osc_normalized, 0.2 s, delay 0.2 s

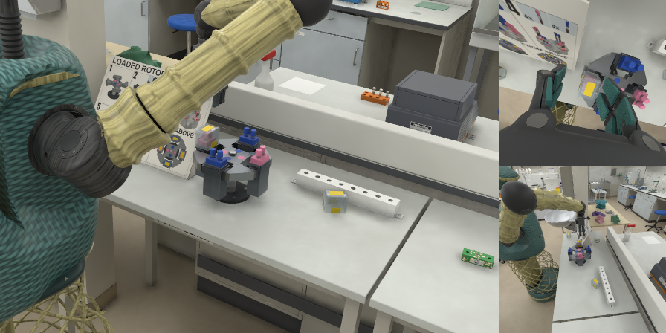R 623 13 261, 0 0 -100, 21 -98 0, 65. Base. Camera -518 -1110 881, 68 56 -46, 66 -74 7

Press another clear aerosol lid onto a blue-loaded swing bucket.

[0.159, 0.214, 0.062, -0.006, -0.009, 0.028, -0.15, 0.000, 0.000, 0.000]
